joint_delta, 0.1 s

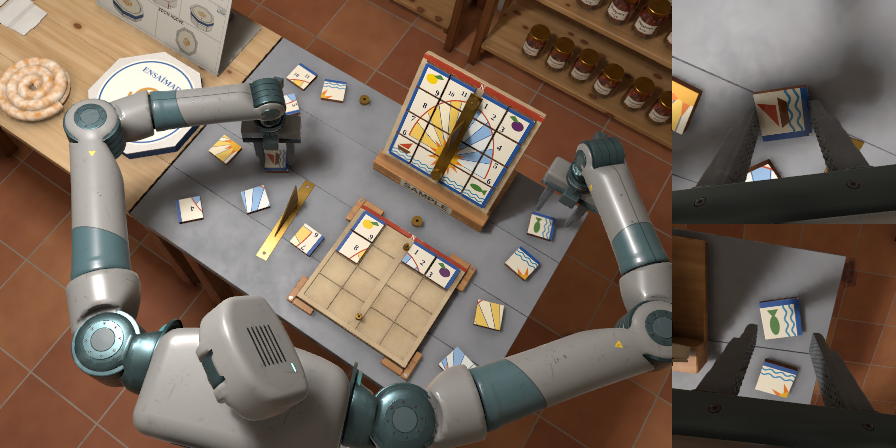R joints 97 64 -100 87 -87 86 -136, 616 -509 96, 0 0 -100, -36 -93 0, 60. L joints 87 30 -97 94 87 -82 76, 637 143 25, 0 0 -100, 21 -98 0, 57. Torso joints 659. Base. Camera -46 -156 1407, 37 8 -93, 23 -97 1

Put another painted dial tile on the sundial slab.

R499501501501499499500500 L540515517557532466463490 T501 B500500500
